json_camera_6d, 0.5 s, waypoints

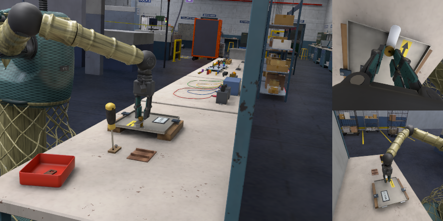R -103 15 1462, -8 97 24, -96 -14 26, 25. Camera 466, 7 -97 -24
{"arm": {"position": [-0.103, 0.015, 1.462], "rotation": [-0.282, 0.211, -0.936, -0.956, -0.139, 0.257], "gripper": 0.025}}

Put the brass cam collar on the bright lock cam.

{"arm": {"position": [-0.104, 0.020, 1.463], "rotation": [-0.282, 0.211, -0.936, -0.956, -0.138, 0.257], "gripper": 0.000}}
